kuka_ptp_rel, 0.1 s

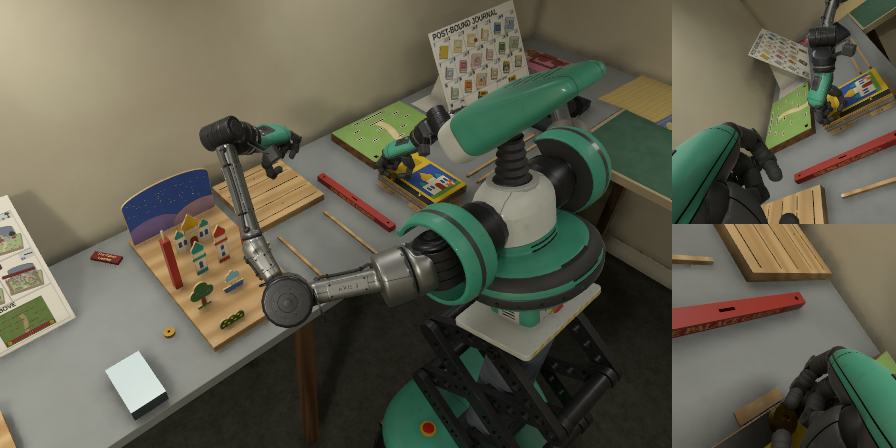R joints 113 56 -97 128 66 -60 48, 490 -79 32, -1 0 -100, 85 52 -1, 9, tips 17 30 106, 18 65 107, 7 43 71, -10 41 64, -21 39 57. L joints 80 64 -20 94 121 -99 -37, 481 287 262, 6 -26 -96, -23 94 -26, 17, tips 17 -24 106, 17 -69 108, 7 -43 74, -10 -40 66, -21 -39 59. Torso joints 127. Base. Camera -327 832 992, 56 -47 -68, -65 -76 0

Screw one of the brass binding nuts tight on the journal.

R: PTP_REL {A1 -0.39, A2 -3.69, A3 0.47, A4 -0.16, A5 -2.40, A6 -8.43, A7 12.54}
R: GRIP(0.0)
R: SET_thumb({thumb_x 0.0, thumb_y 1.2, thumb_z -0.9})
R: SET_middle({middle_x 0.0, middle_y 0.1, middle_z -2.3})
R: SET_ring({ring_x 0.0, ring_y 0.0, ring_z -2.2})
R: SET_little({little_x 0.1, little_y 1.6, little_z -0.8})
